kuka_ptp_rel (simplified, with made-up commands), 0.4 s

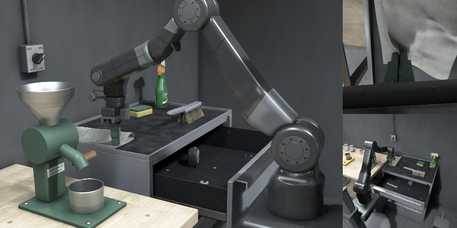R joints -3 47 66 4 67 -8, 653 -15 176, -1 7 -100, 18 -98 -7, 2. Torso joints 485. Camera -150 1022 598, 48 -84 -25, -87 -49 -1

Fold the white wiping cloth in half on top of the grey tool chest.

PTP_REL {A1 0.36, A2 0.18, A3 -0.31, A4 0.01, A5 0.25, A6 -0.31}
GRIP(5.0)
